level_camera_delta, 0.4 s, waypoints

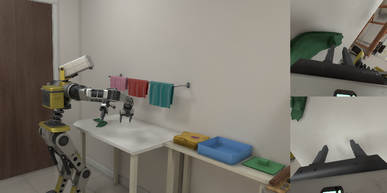R -146 554 2121, -14 91 40, 95 0 32, 71. L -373 580 2311, -12 71 -70, -13 -71 -69, 26. Base. Camera 649, 1 16 99, 100 -4 0

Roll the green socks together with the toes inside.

R500500500 L502488509500500500500 B500500500
